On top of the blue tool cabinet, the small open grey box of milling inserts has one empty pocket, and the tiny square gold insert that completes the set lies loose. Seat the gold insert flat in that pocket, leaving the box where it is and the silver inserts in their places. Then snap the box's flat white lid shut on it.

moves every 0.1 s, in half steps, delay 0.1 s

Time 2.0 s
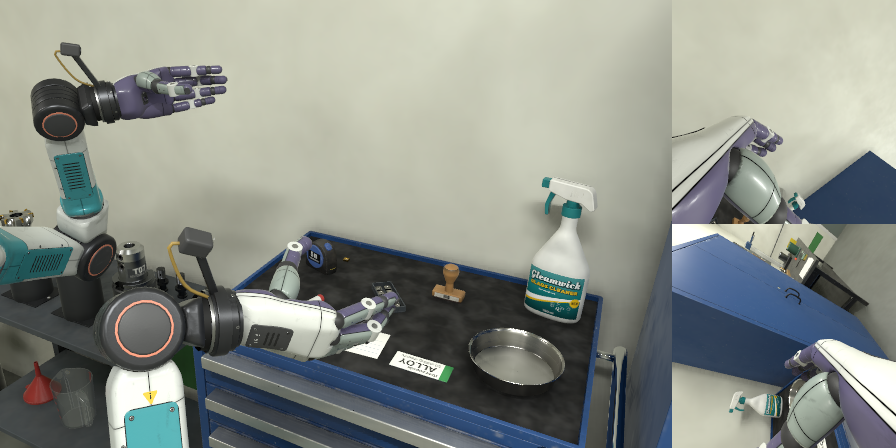C524 R504576387548491587583537458093t515490622i521603619m504605623r487605619l472601598e463641315 L448540479596491474475506403093t515510622i521397619m504395623r487394619l472398598e381623494

hold
Lm500501500
Li498500500m500515501r500508502l500502501
Li496500500m500539494r500536501l501519507
Li495500500m501558477r501558485l504543503
Lm502552466r503561465l509561482
Lm502530470r504539462l509549468
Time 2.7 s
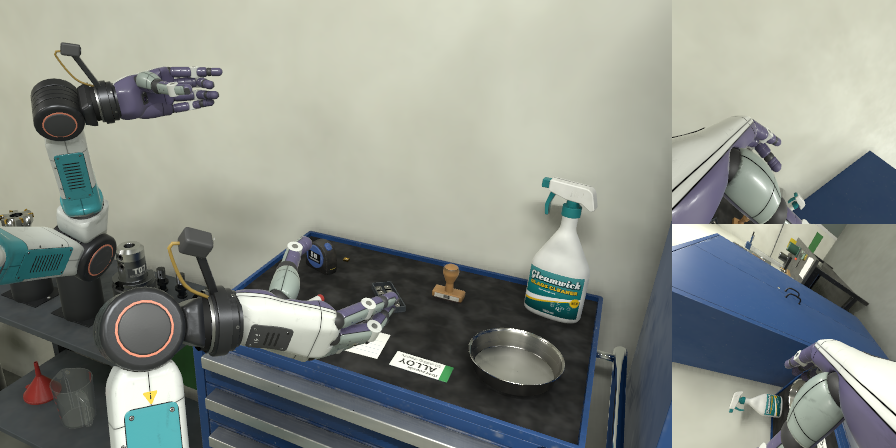C524 R504576387548491587583537458093t515490622i521603619m504605623r487605619l472601598e463641315 L448540479596491474475506403070t515510622i517397619m505452605r488452608l475441602e381623494

Li499500500r503517472
Lm501503493r501503489l503507484
Lr500501494
L505506514502502504500t500496500i500503501r500501496l501501497
L513516535507506511500t500492500i500506502r500501497
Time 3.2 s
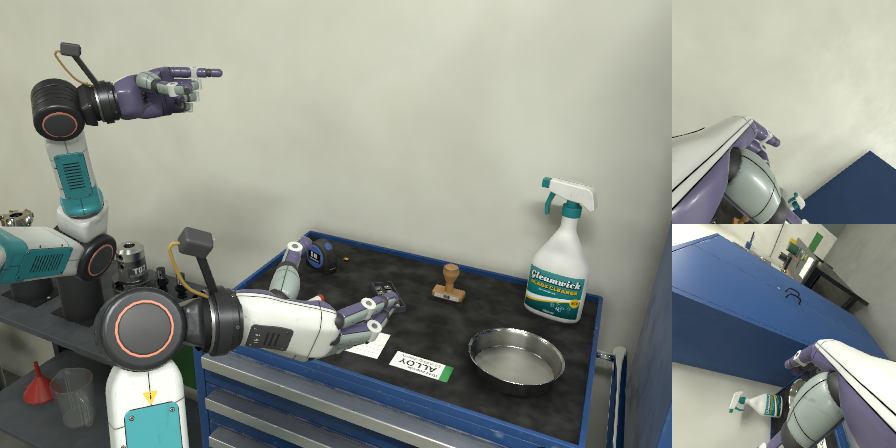C524 R504576387548491587583538458093t515490622i521603619m504605623r487605619l472601598e463641315 L448541480596492474474506404064t515509622i516397619m507464587r491468580l481467572e380624494

L520534556511510519500t500490500i500509503
L526550568512512524500t500490500i499510503
R498498499 L528560572513514525500t500490496i499510497
L528564572515514527500t500488489i500511491
L529566570515512527500t500490487i501511485
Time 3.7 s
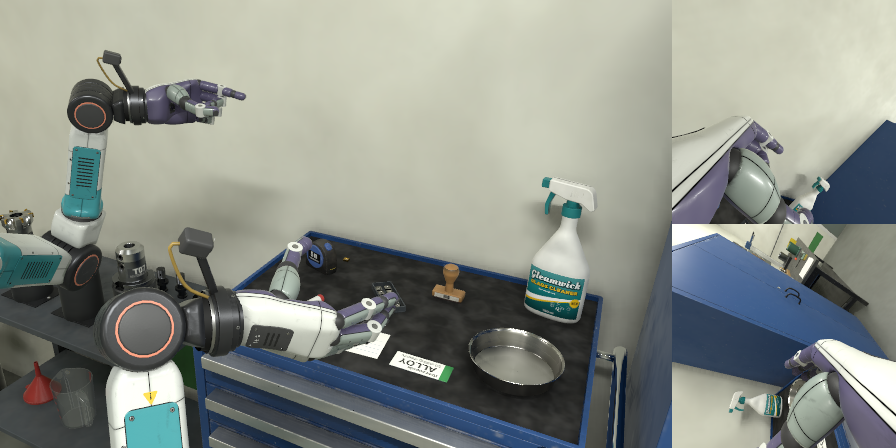C524 R504576387548491587583538458093t515490622i521603619m504605623r487605619l472601598e463641315 L456556498591517463461510409039t515492618i515413619m507464587r491468579l481468571e372628492

L527566569515512527500t501491488i502510486
L529566568516514528500t501492493i501510492
L527568566516514528500t501491495i501510497
L527568566515512527500t501490497i501507499
L528568565515512527500t501491498i501505500
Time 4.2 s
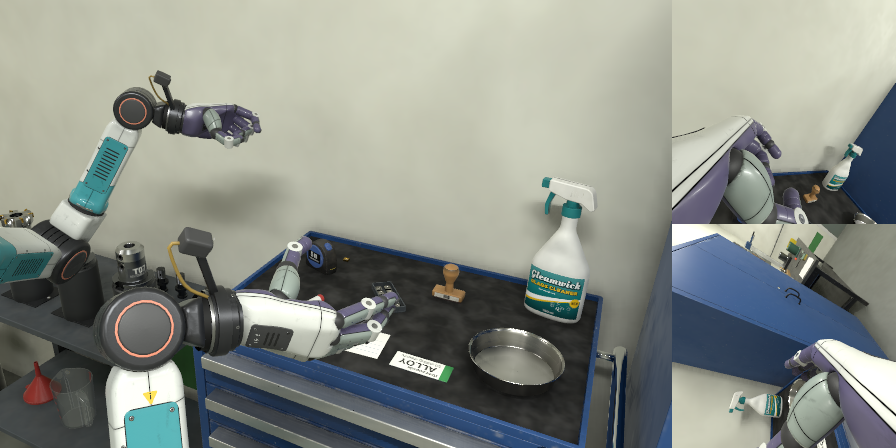C524 R504576387548491587583537458093t515490622i521603619m504605623r487605619l472601598e463641315 L463576517577545456446511417017t517478605i517429606m507464587r491468579l481468571e367624495

L528568565515514527500t501496499i501505500
L528568565515514527500
L528570565516512528500t500499500
L528570565516512528500t500498500
L531568564515512527500t500501500i500501499
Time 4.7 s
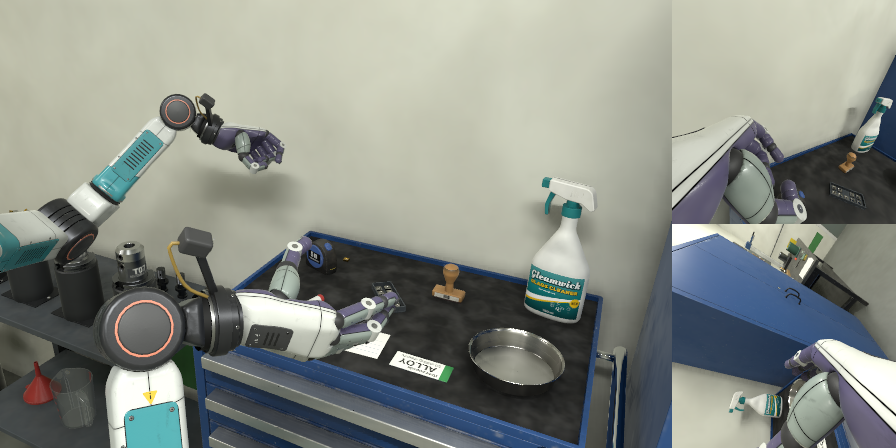C524 R504576387548491587583537458093t515490622i521603619m504605623r487605619l472601598e463641315 L470595533558567455434507425009t517473604i518433606m507464587r491468579l481468571e371616498

L532570563516512525500t500498499i500504498m500501498r500501497l501500498
L528560555514512524500t500499500i499500500m499500500r500500499l501500500
L521546542513510520500i500499500m500500501
L513528525510504513500m500499501
L506512512i500499500
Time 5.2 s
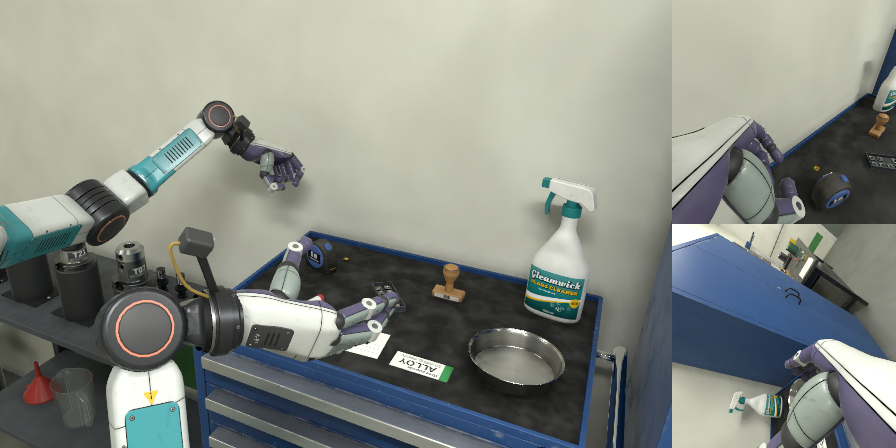C524 R504576387548491587583538458093t515490622i521603619m504605623r487605619l472601598e463641315 L476613549536583458425500434007t517471604i518434605m506464587r491468578l482468570e389605498

L503502502502500501500
hold
L500498500
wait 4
L498498499
hold
L498498499
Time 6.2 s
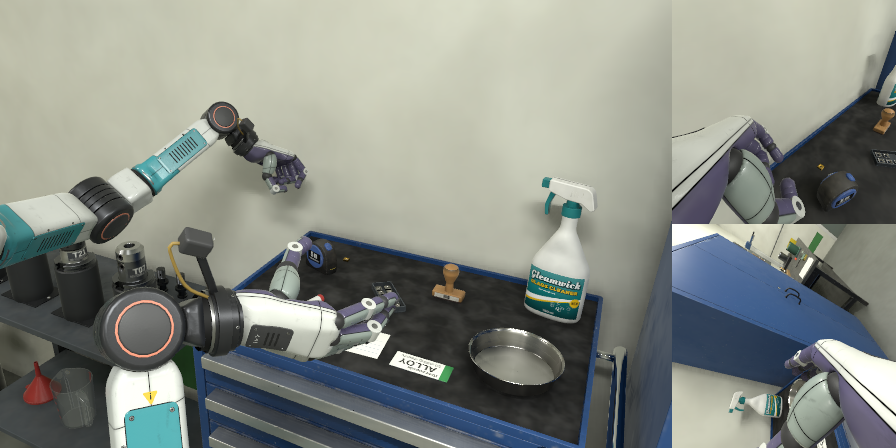C524 R504576387548491587583538458093t515490622i521603619m504605623r487605619l472601598e463641315 L477613549536584459425500434008t517471604i518433605m506463587r491468578l482468570e390604498

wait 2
Li500499501
Lt501504504i499495506m499498505
Lt502514512i498483513m498486521
Lt500526517i503471514m498459534
Lt498530514i505470508m498439530
Lt497525506i506483502m502448515
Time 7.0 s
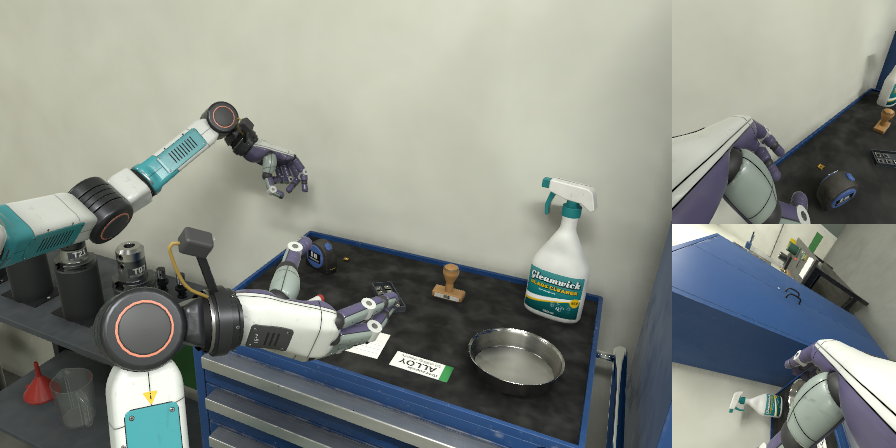C524 R504576387548491587583538458093t515490622i521603619m504605623r487605619l472601598e463641315 L477613549536584459425500434063t518495621i519405621m504427620r491468578l482468570e390604498

Lt500514501i504494500m503469503
Lt501507499i502497499m502487499
Lt498503500
L501500498t497498500i501500500m500502500
L505508494t498493500i501505502m500507500
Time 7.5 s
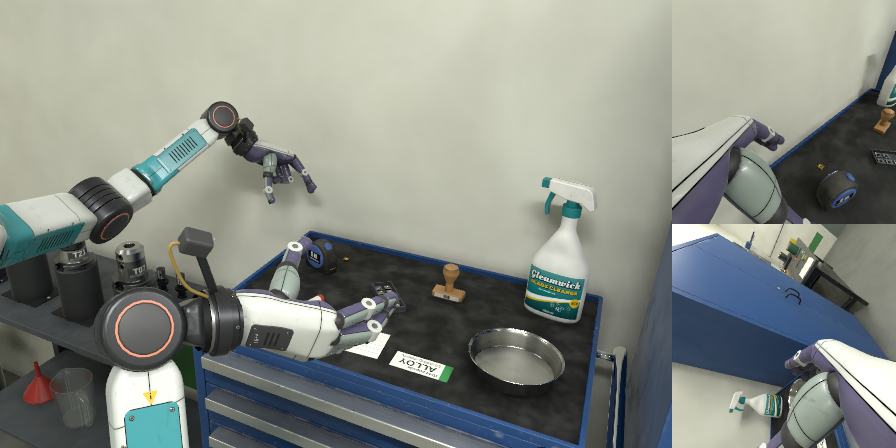C524 R504576387548491587583537458093t515490622i521603619m504605623r487605619l472601598e463641315 L477613549536584459425500434093t516509622i523397619m506396623r491468578l482468570e390605498

L511518486t499490500i500508502m500510500
L517528478t500489500i500510503m500511500
L524536473t500497500i500499500m500499500
L528544466t500488500i500506501m500506500r500501498l501500499
R500500500 L537552463t500500499i499500500m500501500r500501500l500499500
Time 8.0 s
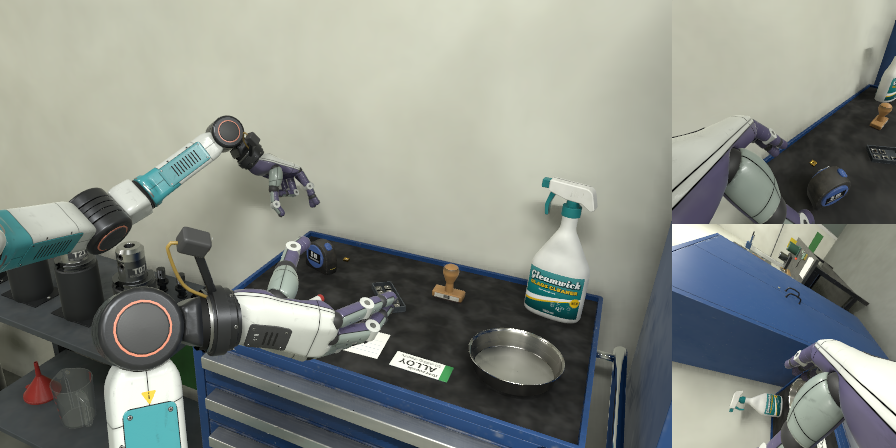C524 R504575387548491587583537458093t515490622i521603619m504605623r487605619l472601598e463641315 L482622543536584459425500434077t515497622i524405622m506405623r491469578l482468570e389611496

R503500500 L539554459t500497500i500503501m500504500
L535552461i500503501m500503500r500500501
L527550468t500493500i500509501m500505499r500500498l501500500
L521544476t501481499i499514501m500510499r500501496l501501497
L512532484t500501500i501500500m500501500r500499500l501500501
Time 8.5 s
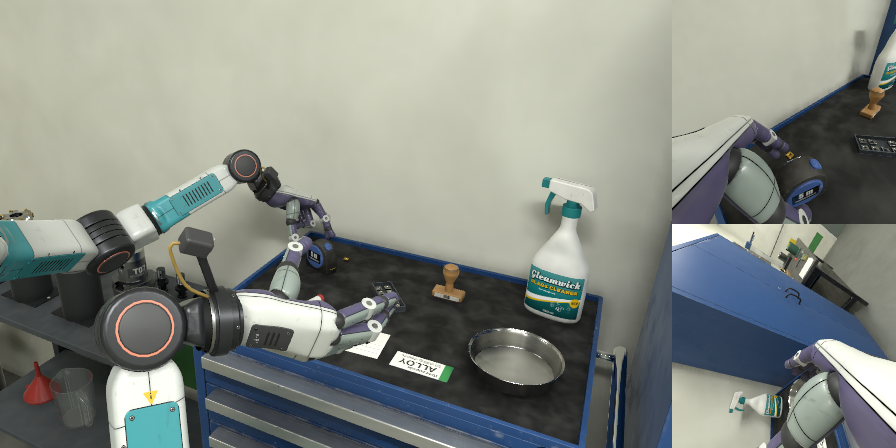C524 R504576387548491587583538458093t515490622i521603619m504605623r487605619l472601598e463641315 L491636534536584459425500434058t515488622i523416623m506413623r491469577l482468569e391620492

L507520488i501495500m500498500
L503510492r500499502l500499502
Li500498500m500498500l500500501
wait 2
Lt500497500m500502500
Lt500494500i500503500m500505500
Lm500505500
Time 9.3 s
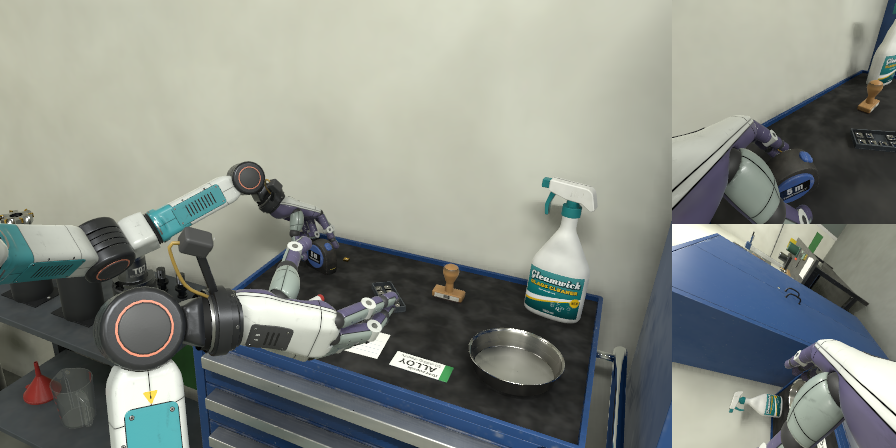C524 R504576387548491587583537458093t515490622i521603619m504605623r487605619l472601598e463641315 L492639532536584459425500434067t515494622i524411623m506411623r491468579l482468571e391622491

Li500504500m500505500
Li500504500m500505500
Li500505500m500505500
Lt500498500i500505500m500505500
Lt500497500i500504500m500505500
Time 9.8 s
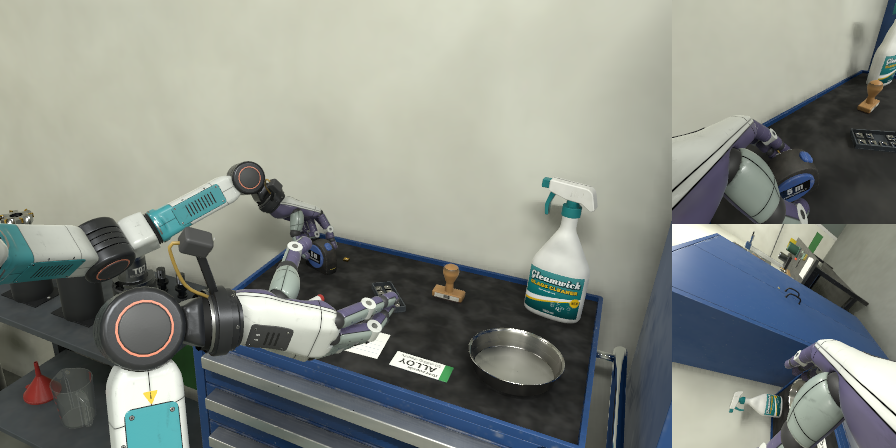C524 R504576387548491587583538458093t515490622i521603619m504605623r487605619l472601598e463641315 L492639532536584459425500434053t515488622i524418623m506420623r491468579l482468571e391622491

Lt500497500i500504500m500505500
Lt500497500i500505500m500505500
Lt500497500i500505500m500505500
Lt500497500i500505500m500505500
Lt500496500i500506500m500502500
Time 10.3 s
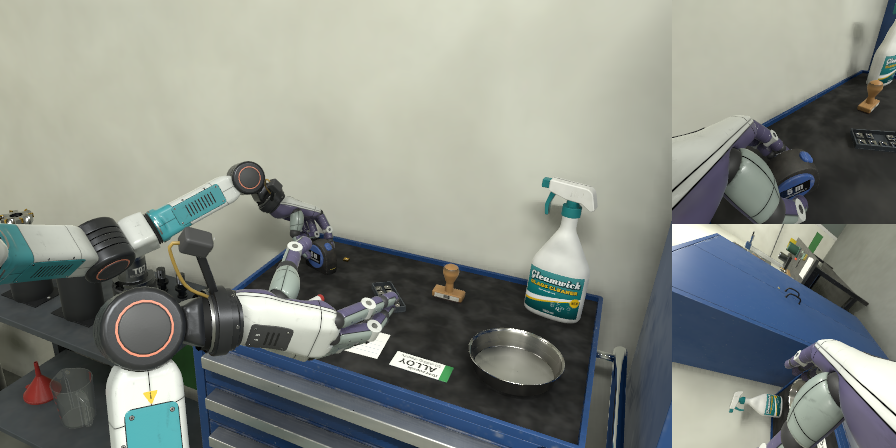C524 R504576387548491587583538458093t515490622i521603619m504605623r487605619l472601598e463641315 L492639532536584459425500434042t515484622i524425623m506427623r491468579l482468571e391622491

Lt500496500i500506500m500499500
Lt500495500i500506500
Lt500495500i500501500
Lt500494500
Lt500494500
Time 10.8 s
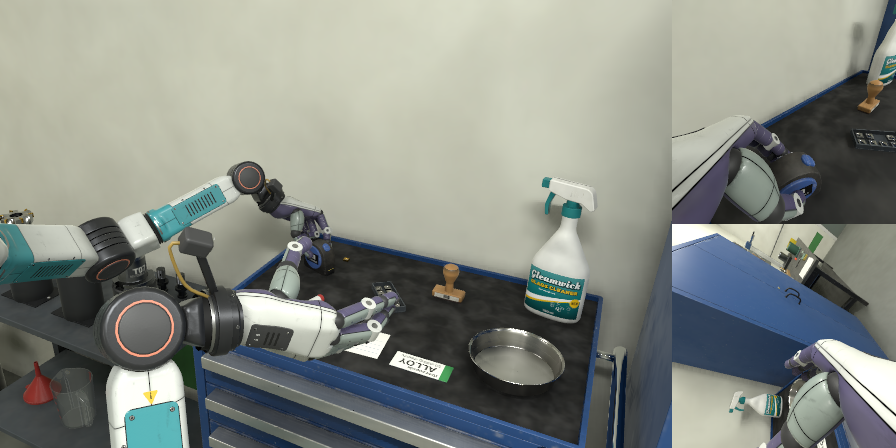C524 R504576387548491587583538458093t515490622i521603619m504605623r487605619l472601598e463641315 L492639532536584459425500434033t515478622i524431623m506427623r491468579l482468571e391622491

Lt500496499i499504500m500502500
L500500500t500492497i499508499m500505499r500501497l501500498
Lt501487496i499511498m500508498r500501496l502501496
Lt501486496r500501496
L498498499t502485496i499511498m500506498r500501496l502501496
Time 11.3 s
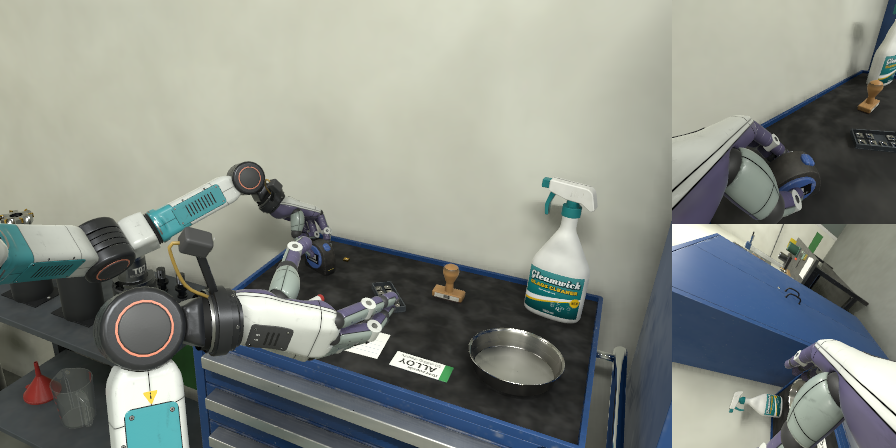C524 R504576387548491587583538458093t515490622i521603619m504605623r487605619l472601598e463641315 L492639532536584459425500434028t515474622i524432623m506431622r492469576l482468568e391622491

L498494499r500501496l502501496
L497490498r500501496l501501496
L492488491r500501496l501501496
L485490483r500501496l501500497
L483494477r500501496l501500497
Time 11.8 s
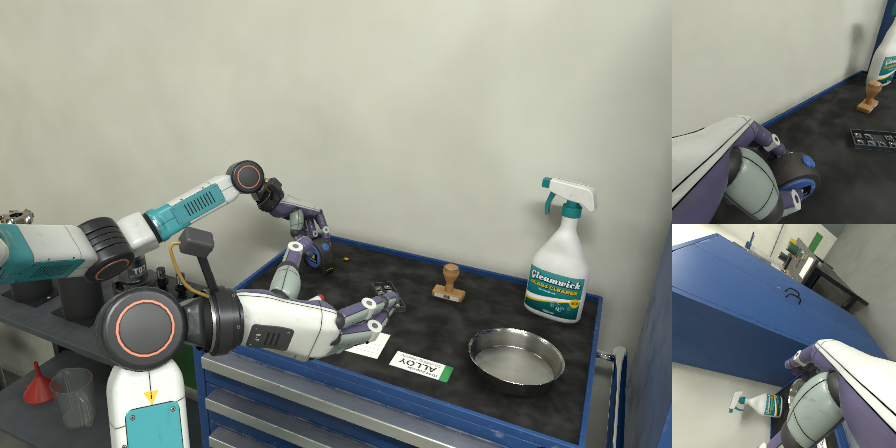C524 R504576388548491587583538458093t515490622i521603619m504605623r487605619l472601598e463641315 L491638531536584459425500434027t514474622i524433623m506431622r492471571l484470562e389623492

L480494477r500501496
L482498478
L485502481r500500496l500499499
L490506490t504484496r500500496l500499499
L495504496
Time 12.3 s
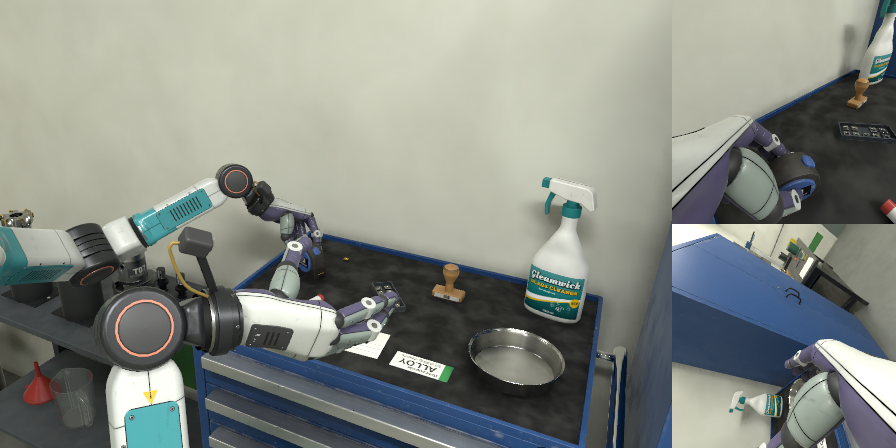C524 R504576388548491587583537458093t515490622i521603619m504605623r487605619l472601598e463641315 L487639525536584459425500434027t514474622i524433623m506431622r492472567l484470558e382626492

L498502499
hold
Lr500500497l500499500
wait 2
Lt503485496
Lt501493498i499505499m500502499r500500499
Lt500501500i500499500m500499500r500500501
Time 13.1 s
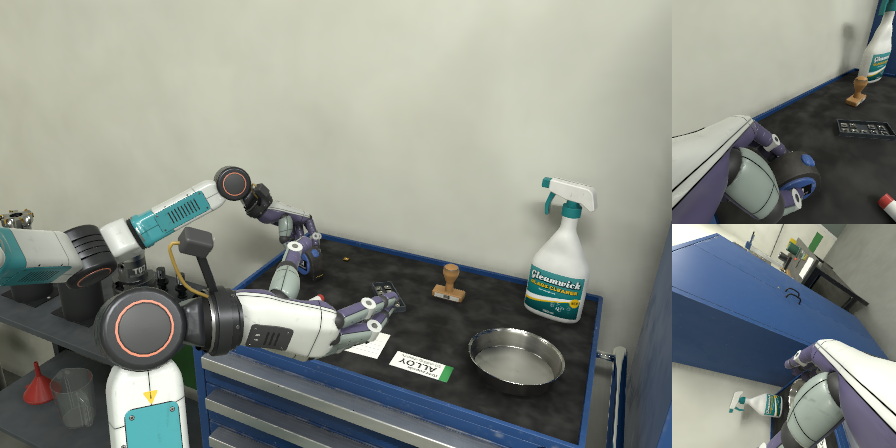C524 R504576387548491587583538458093t515490622i521603619m504605623r487605619l472601598e463641315 L487639525536584459425500434027t515474622i524432623m506431622r492472564l483468556e382626492

hold
Lt500501500m500499500
L500500500i500499500m500499500
Lt500501500m500498500r500500499
Lt500505500i500495500m500495500r500500501l500500501
Lt500509499i500491499m500491500r499499505l500500507
Lt500507500i499491500r499499506l500500505
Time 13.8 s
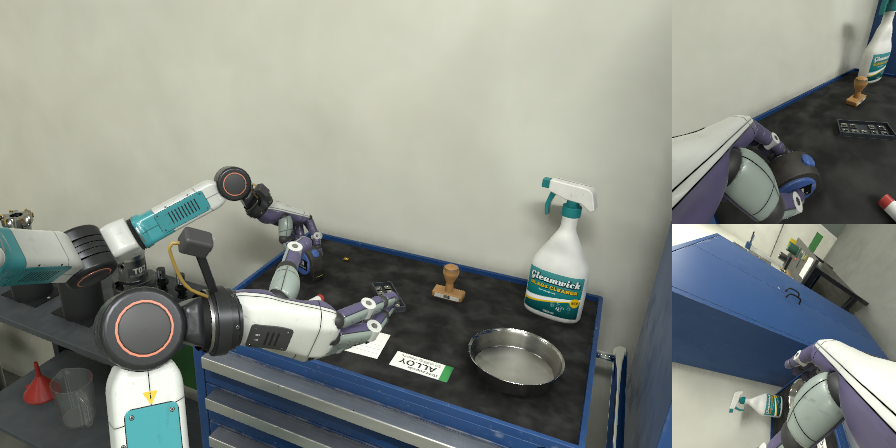C524 R504576387548491587583538458093t515490622i521603619m504605623r487605619l472601598e463641315 L487639525536584459425500434040t515480622i524426623m507425622r492471567l483468558e382626492

Li499495500l500500507
Lm500499500r500499503
Lr500499503l500500506
L497492500502498501500r500499503l500500505
L497480500502496501500r500499503l500499506
L498466503502494501500r499499503l500499502
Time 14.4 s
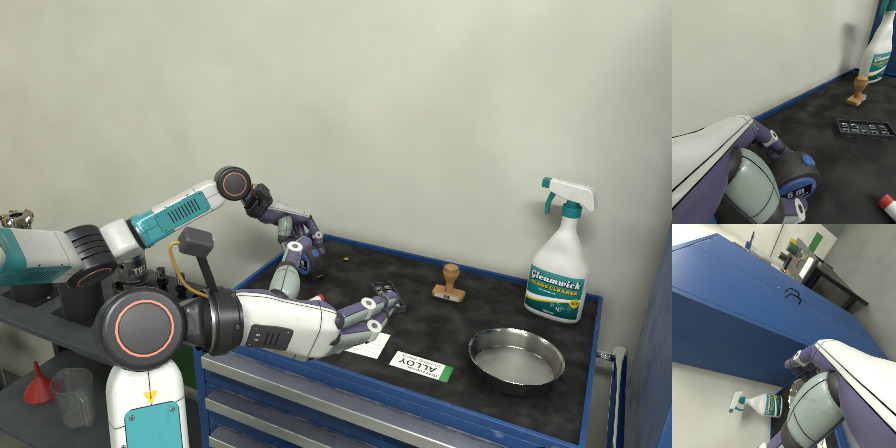C524 R504576387548491587583538458093t515490622i521603619m504605623r487605619l472601598e463641315 L486638525536584460426500433049t515484622i524421623m507421622r492469575l482469567e382625492

L499456507503492502500l500499502
L505452519502490504500l500499502
L516452535502486504500
L527468546505484504500
L535492553505486504500
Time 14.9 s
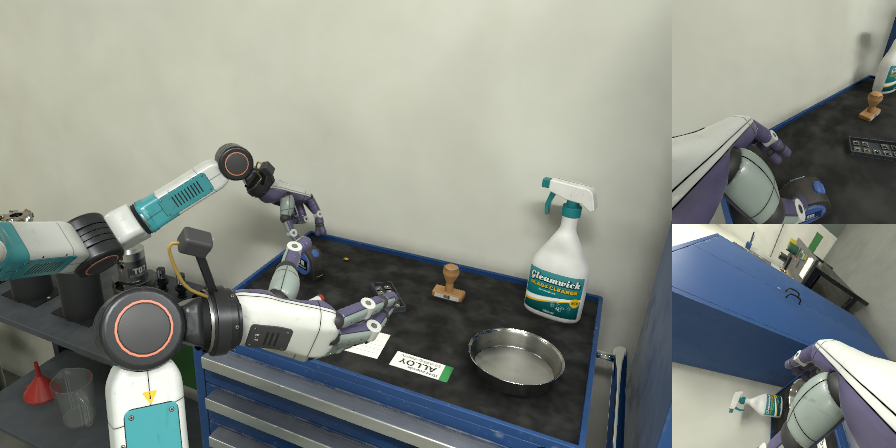C524 R504575387548491587583537458093t515490622i521603619m504605623r487605619l472601598e463641315 L489627532537586466433500426049t515484622i523421623m507421622r491468578l482468570e389618494

L535508553505486504500
L533516543503488502500
L526516532503490502500
L520514523503492502500
L513510513
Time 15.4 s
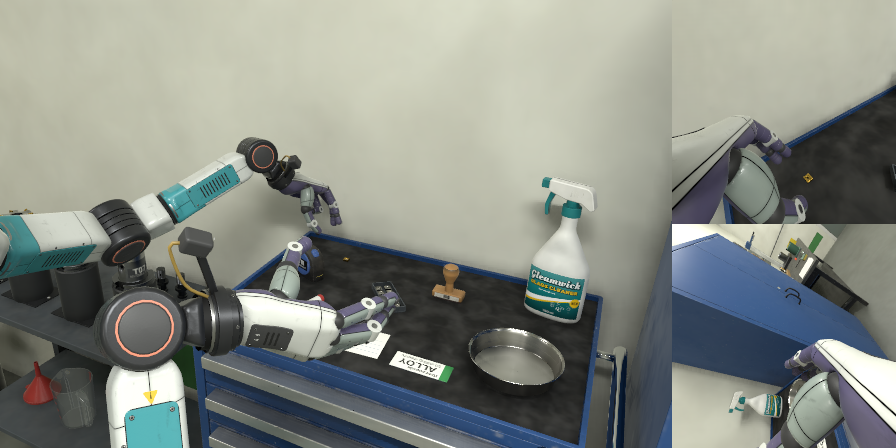C524 R504576387548491587583538458093t515490622i521603619m504605623r487605619l472601598e463641315 L498629544538588472441499419049t515484622i523421623m507421622r491468578l482468570e402612491

L505504506
L502500501503498500500
hold
L498500499500500500500
hold
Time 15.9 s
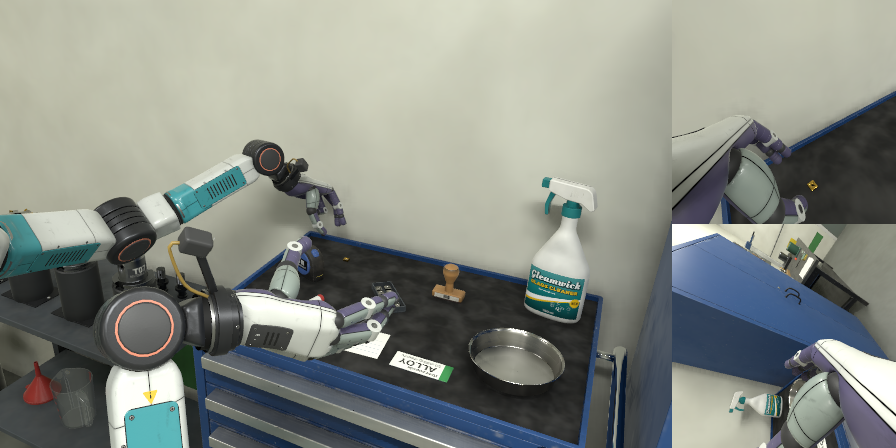C524 R504576387548491587583538458093t515490622i521603619m504605623r487605619l472601598e463641315 L499630545538589474443500418049t515484622i523421623m507421622r491468578l482468570e403612491

hold
Lt500501500i500499500m500501500
Lt500506501i498492499m499511497
Lt500516501i495483498m498528486
Lt500520500i494479496m499533478
Lt500519499i494484496m501530470
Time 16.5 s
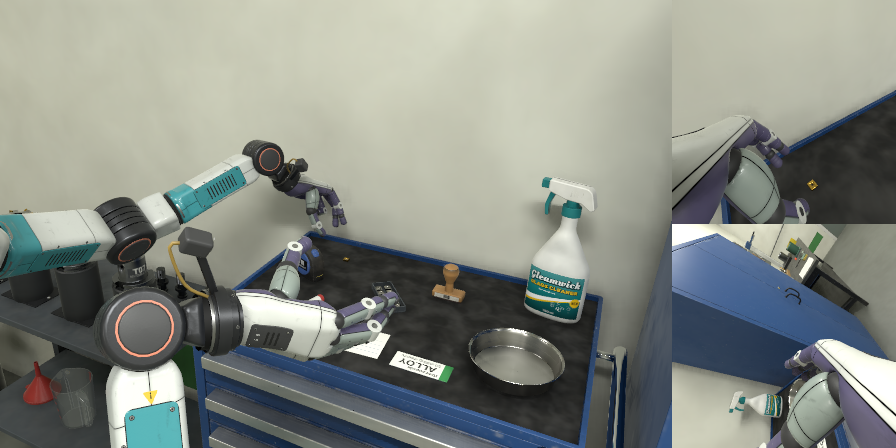C524 R504576387548491587583538458093t515490622i521603619m504605623r487605619l472601598e463641315 L499630545538588473443500418053t515491623i522413623m505433619r491468578l482468570e403612491

Lm502517477
Lt500506499
Lm500503495
Lm500501498
L500500500500498500500t500497500i500503501
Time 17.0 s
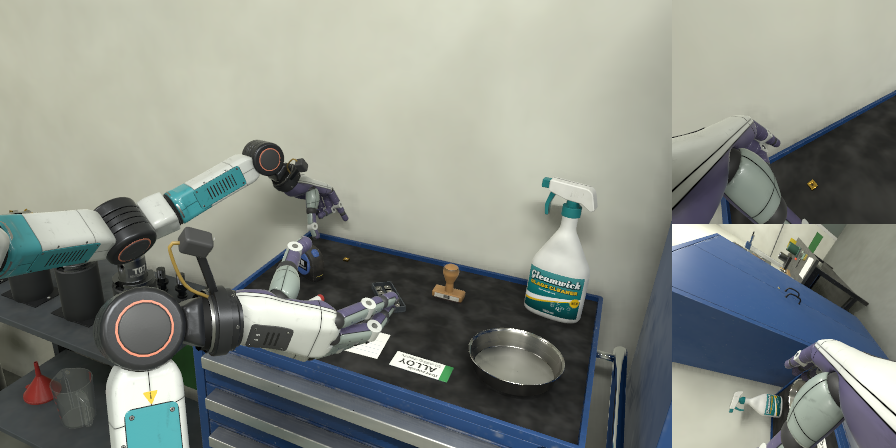C524 R504576387548491587583538458093t515490622i521603619m504605623r487605619l472601598e463641315 L499630545538588473443500418064t515510622i516397619m506463587r491468578l482468570e403612491

L501504498t500493500i500507502
L504510498502498501500t500490500i499509503
L504512498502496501500t500489500i499510502
L504514498500494503500t500490496i499509497
L504516498500492503500t500489489i500509492
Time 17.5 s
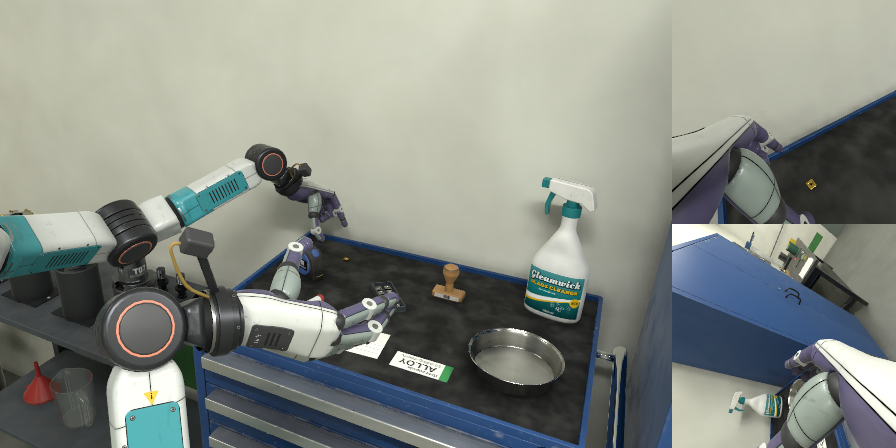C524 R504576387548491587583537458093t515490622i521603619m504605623r487605619l472601598e463641315 L500634544538589475445500416045t515497621i515410621m506463587r491468578l482468570e403613490

L507518498502492501500t500490487i501509487
L506520499503492502500t501491489i502510487
L503518500503494502500t501491493i502510491
L503516500500494503500t501491495i501510496
L503514500t501490496i501509498
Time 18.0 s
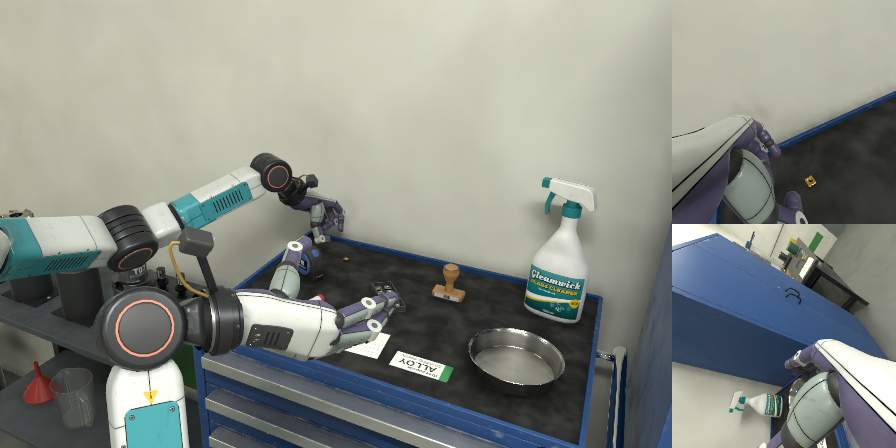C524 R504575388548491587583537458093t515490622i521603619m504605623r487605619l472601598e463641316 L501639545537590479451500413021t516481606i517425606m506463587r491468578l482468570e404615489

L501510498502496501500t501491498
L500506497t501496499i501505500
Lt500498500
Lt500499500i500502500
Lt500498500
L500498500t500500499i500503499m500500499l501500500
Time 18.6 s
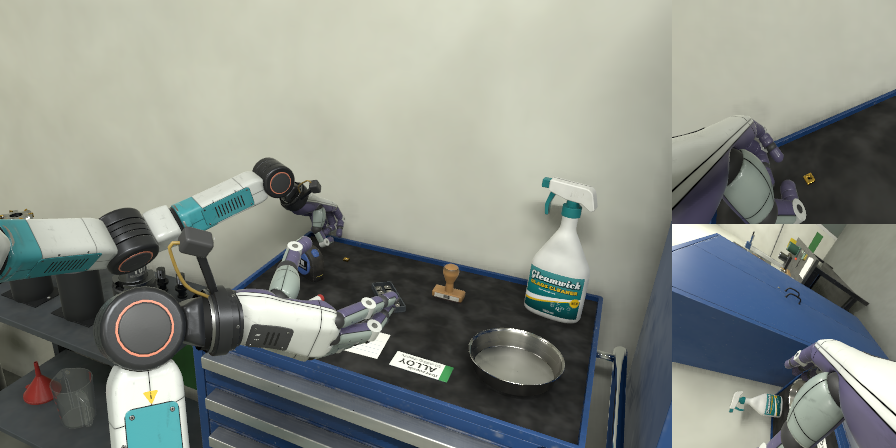C524 R504576388548491587583538458093t515490622i521603619m504605623r487605619l472601598e463641316 L502641544537591480453500412009t517472604i518433605m506464587r491468578l482468570e404616488

Lt500497499i501506498m500501496r501501496l501501498
Lt501500500i500499500m500500501r501500500l501500500
L505502496500498500500i500498500m500500501
L515506491500496500500t500501500i499497501r500500501l500499502
L524516486500494500500
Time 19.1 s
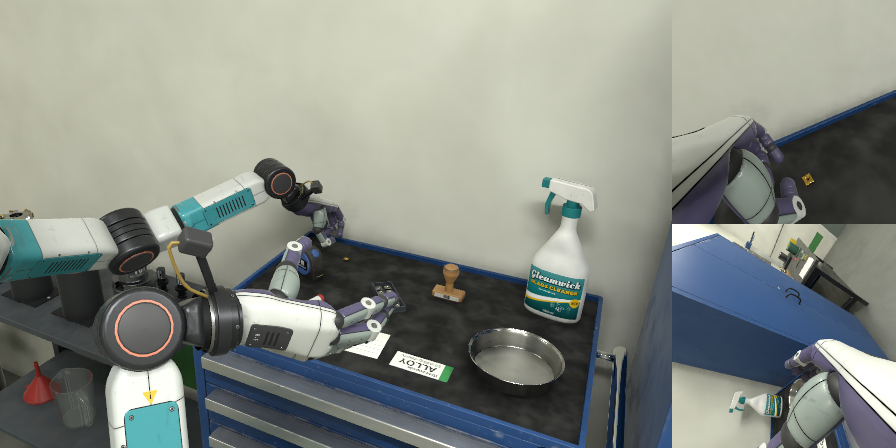C524 R504576387548491587583537458093t515490622i521603619m504605623r487605619l472601598e463641315 L503641544537591481454500411008t518472604i518433605m506464586r492468578l482468570e406616487

L531528483500492500500
L525530487500492500500
L513520493500494500500
L502516497500496500500
L500518497
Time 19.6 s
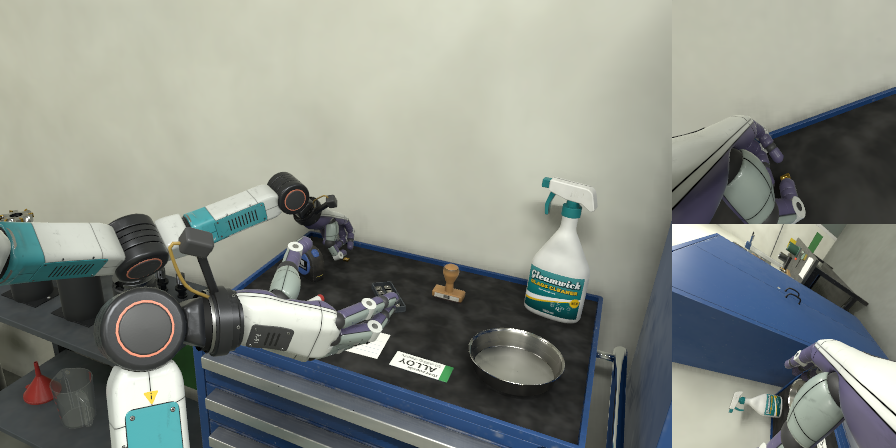C524 R504576387548491587583537458093t515490622i521603619m504605623r487605619l472601598e463641315 L509648541538591483460500409008t517472604i518433605m506464586r492469578l482468570e410617484

L500518500
L500514500
L498510499
L498508499
L500504500
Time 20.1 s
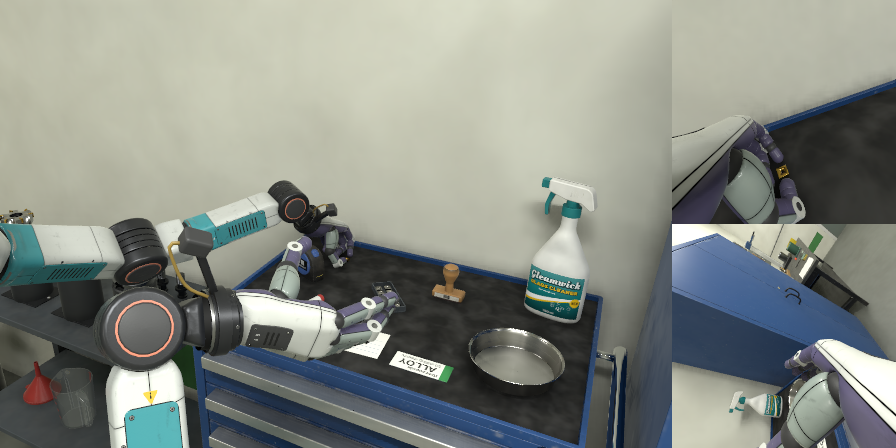C524 R504575387548491587583537458093t515490622i521603619m504605623r487605619l472601598e463641315 L509652541539591483460500408008t517472604i518433605m506464586r492469578l482468570e410619483

L500504500
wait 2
Lt500498500i500501500
Lt500495500i500504500
hold
Li500504500
Li501504500
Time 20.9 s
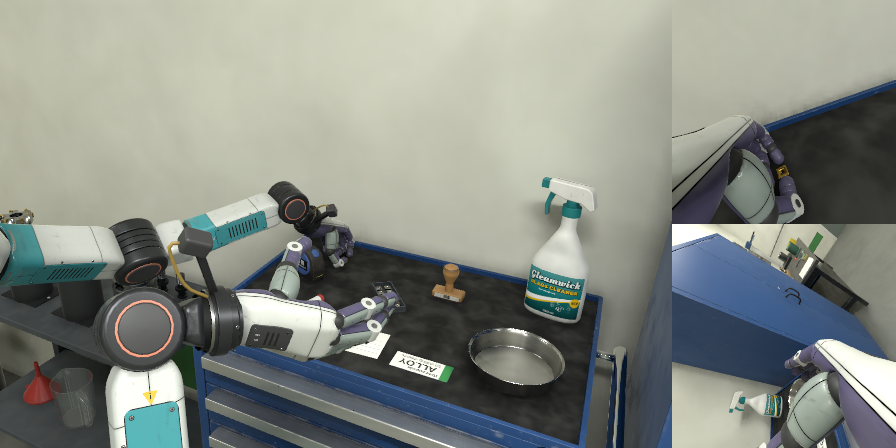C524 R504576387548491587583538458093t515490622i521603619m504605623r487605619l472601598e463641315 L509652541539591483460500408002t518468604i518437604m506464586r492469578l482468570e410619483

Lt500498501i501504500
Lt500498500i501504499
Lt500497501i501505499
Lt499496500i500505499
Lt499500500i500501500
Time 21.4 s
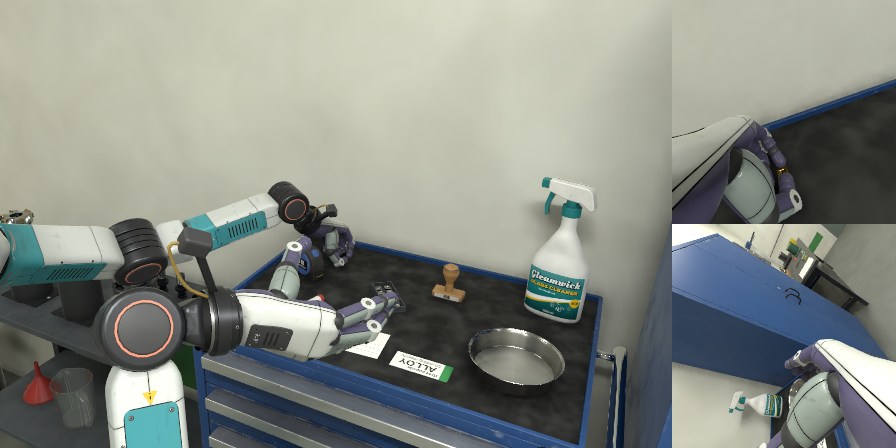C524 R504575387548491587583537458093t515490622i521603619m504605623r487605619l472601598e463641315 L509652541539591483460500408000t518465604i520443604m506464586r492469578l482468570e410619483

Lt500498499i500501499m500501497r500501497l501500498
Lt500498498m500502496r500501496l501501496
Lt500496498i500503498m500502496r500501496
L498500499m500502496r500501496l501501496
L499498502t500498499m500501496r500501496l501500497
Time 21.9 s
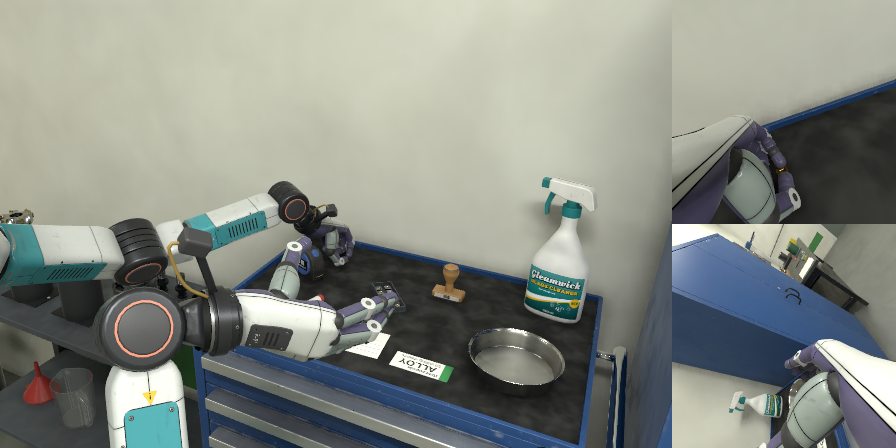C524 R504576387548491587583538458093t515490622i521603619m504605623r487605619l472601598e463641315 L509652541539591483460500408000t518464604i519443603m507466583r492470575l482469567e410619483

L499492502
L500486500i501503499m500500497r500501496l501500498
L500482500r500500497l501500499
L498480499
L496476499
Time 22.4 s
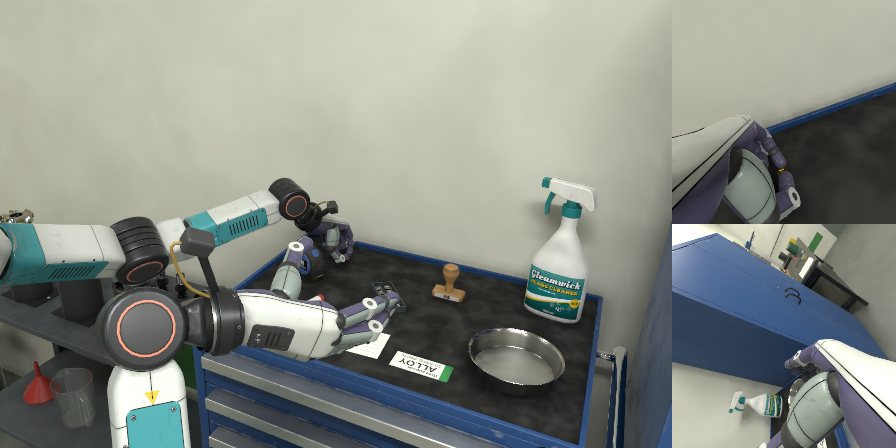C524 R504576388548491587583538458093t515490622i521603619m504605623r487605619l472601598e463641316 L509649541538591483460500408000t518464604i520443604m507466578r492471570l483469563e410618484

L500478500
L504488498
hold
hold
L500498497
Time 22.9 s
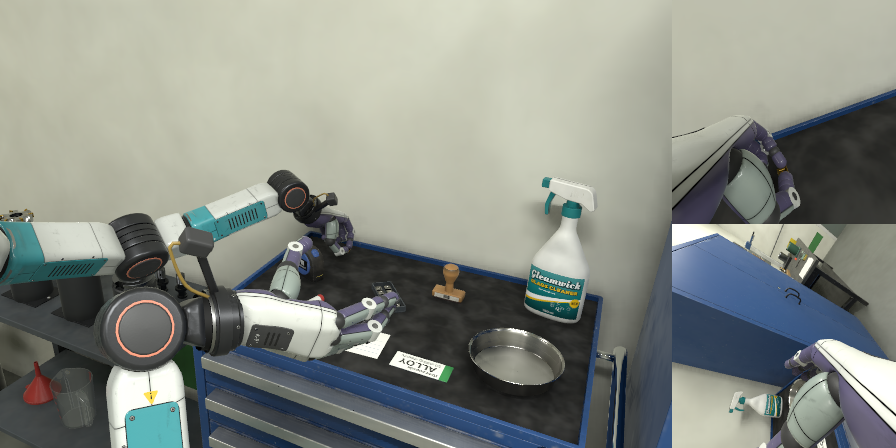C524 R504576387548491587583538458093t515490622i521603619m504605623r487605619l472601598e463641315 L509646541538591483460500409000t518464604i520443604m507466578r492470570l483469563e410616484

L502490491500496500500
L503480482500490500500
L508472466500484500500
L516472449500478500500
L523478434502474501500e517508485
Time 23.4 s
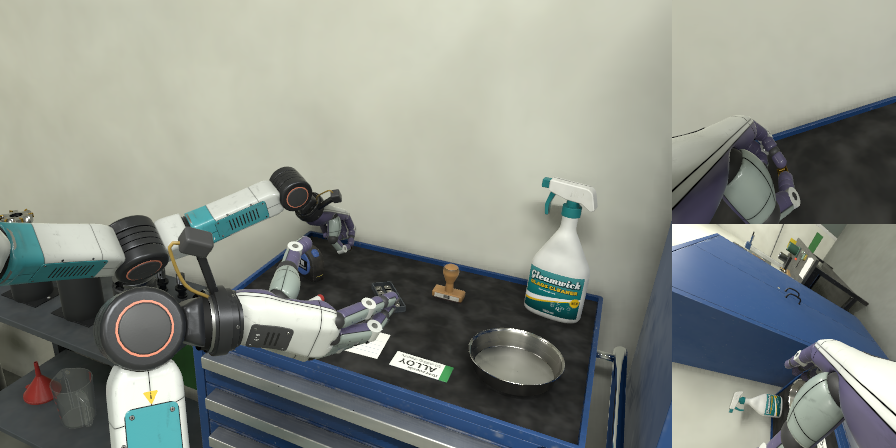C524 R504576388548491587583537458093t515490622i521603619m504605623r487605619l472601598e463641316 L511641535540591486469500405000t518464604i520443604m507466578r492470570l483469563e411619483

L527482422500470503500
L528486418499470502500
L528494415499470502500
L528500415499470502500
L528506418502470501500i500504498
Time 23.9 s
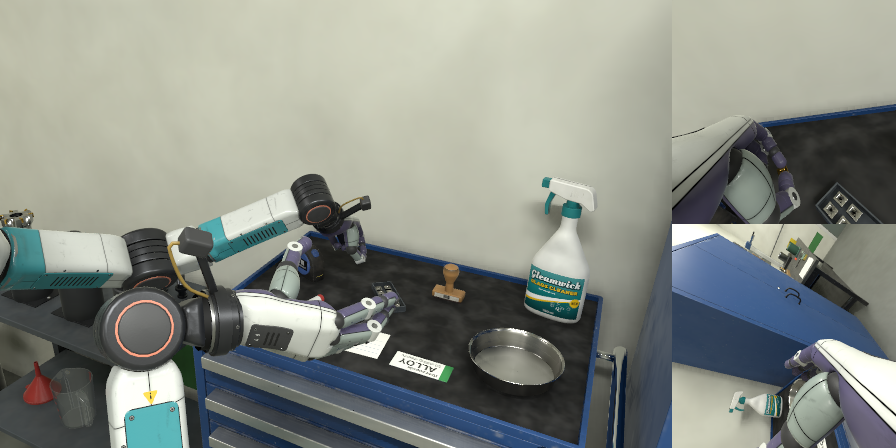C524 R504576387548491587583538458093t515490622i521603619m504605623r487605619l472601598e463641316 L518638514541591498497499400000t518464604i520443604m507466578r492470570l483469563e421621473

L525510428502472501500
L521514440499476502500i500503498
L516516457499482502500
L510516470502488501500
L505510484
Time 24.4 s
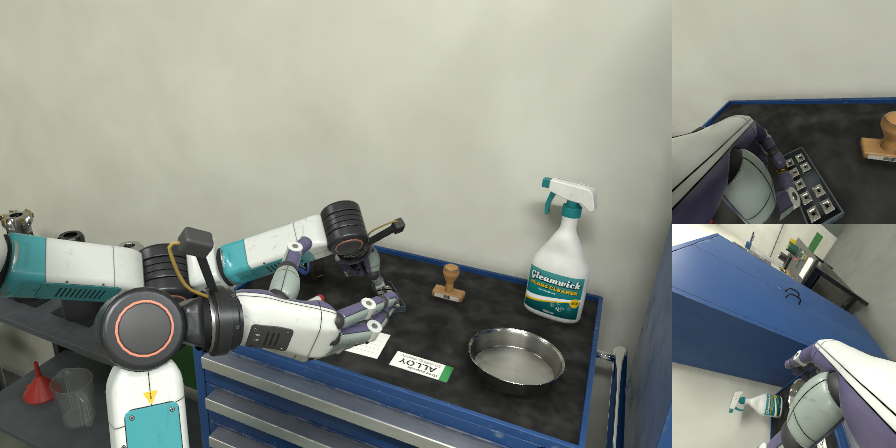C524 R504576387548491587583538458093t515490622i521603619m504605623r487605619l472601598e463641316 L524642497540591508520500402000t518464605i519443604m507466578r492470570l483469563e430621461

L502504494500498500500
hold
hold
hold
L517506511
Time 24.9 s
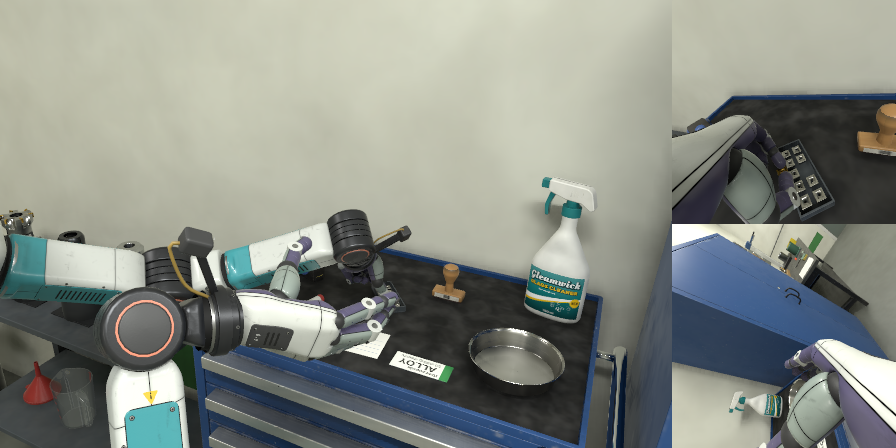C524 R504576387548491587583538458093t515490622i521603619m504605623r487605619l472601598e463641316 L524643496540591509522500402000t518464605i519443604m507466578r492470570l483469563e431621461

L535514520
L533520516
L523520510
L511516506
L502512501
